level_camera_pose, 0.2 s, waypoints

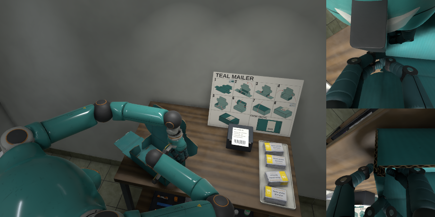R -4 960 664, 29 89 34, -77 0 64, 22, tips 0 -21 146, 12 19 147, -12 19 146. L 22 901 690, 10 99 -6, -73 11 68, 0, tips 0 6 144, 12 2 143, -12 1 143. Base. Camera 1791, -4 65 76, 100 6 0
R499740416529589534423500564022t500500500i500500500m500500500 L506725422510599494427511568000t500500500i500500500m500500500 B500500500

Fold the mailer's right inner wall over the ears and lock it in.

L505729423509599494427510568000t500490496i500503500m500505499
